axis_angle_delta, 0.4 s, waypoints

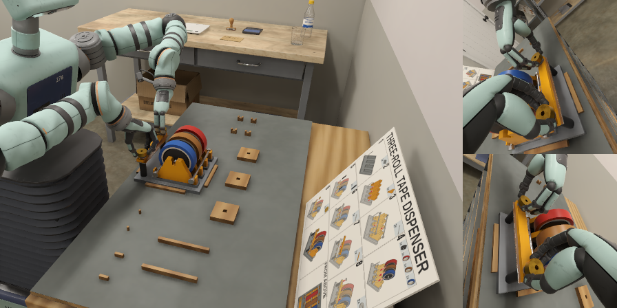R 445 -64 102, -1 0 -100, 65 76 -1, 20, tips 12 22 104, 21 54 105, 5 56 105. L 445 67 102, 0 2 -100, -34 94 2, 19, tips 14 -23 104, 20 -55 105, 5 -56 105. Base. Camera 853 -788 621, -18 82 -54, 97 25 5

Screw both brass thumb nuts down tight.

right position: 0.1 0.0 0.0; rotation: 0.00 0.00 -1.00 47.3; gripper: 0.5; thumb: 0.1 1.2 -0.3; index: -0.1 -0.7 -0.2; middle: 0.0 -0.7 -0.3
left position: 0.1 0.0 0.1; rotation: -0.01 0.02 -1.00 47.5; gripper: 0.5; thumb: -0.1 -1.0 -0.3; index: 0.0 0.4 -0.1; middle: 0.0 0.6 -0.2
base: 0.0 0.0 0.0
